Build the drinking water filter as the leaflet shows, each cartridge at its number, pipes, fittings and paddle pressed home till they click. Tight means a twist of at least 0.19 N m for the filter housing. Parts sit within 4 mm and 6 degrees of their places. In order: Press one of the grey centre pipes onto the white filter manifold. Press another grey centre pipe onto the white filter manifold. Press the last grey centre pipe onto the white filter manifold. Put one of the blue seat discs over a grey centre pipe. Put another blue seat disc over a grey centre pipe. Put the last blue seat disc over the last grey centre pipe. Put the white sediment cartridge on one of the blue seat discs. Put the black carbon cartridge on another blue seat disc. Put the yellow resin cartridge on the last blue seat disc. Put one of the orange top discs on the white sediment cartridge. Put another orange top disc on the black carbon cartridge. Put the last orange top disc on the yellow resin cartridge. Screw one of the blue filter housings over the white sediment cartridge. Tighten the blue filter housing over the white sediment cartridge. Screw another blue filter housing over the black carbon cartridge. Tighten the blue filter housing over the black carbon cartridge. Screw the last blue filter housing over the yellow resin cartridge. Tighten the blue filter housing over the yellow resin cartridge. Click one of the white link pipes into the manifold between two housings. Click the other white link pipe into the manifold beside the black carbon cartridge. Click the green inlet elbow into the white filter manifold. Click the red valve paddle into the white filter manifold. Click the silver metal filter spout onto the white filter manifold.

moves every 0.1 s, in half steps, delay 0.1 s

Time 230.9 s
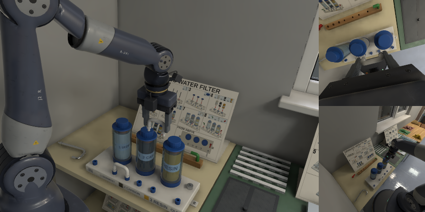C527 R501614425505599510586500450065e438515378

R475598455
R487604477
R496602492
R500596500
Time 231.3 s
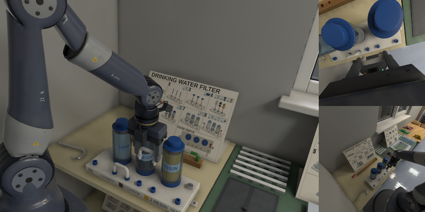C527 R496638417505599509586500450065e445517382

R500588500
R500566500
R498542499
R498518499
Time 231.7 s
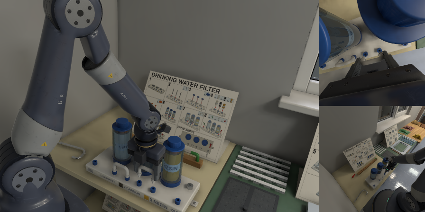C527 R496653417505599509586500450065e457522389

hold
hold
hold
R503504500
R503508500501500498500
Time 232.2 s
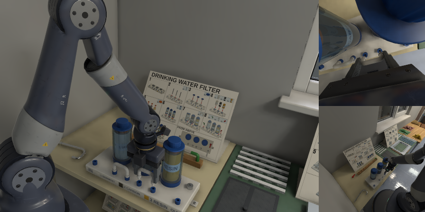C527 R496654417505599509586500450065e458522390

R500510500
R498510499
R498512499
R500512500
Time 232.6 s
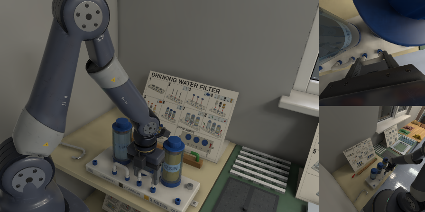C527 R497656417506599509586500450065e460523391

R500510500
R500510500
R498510499
R500510500
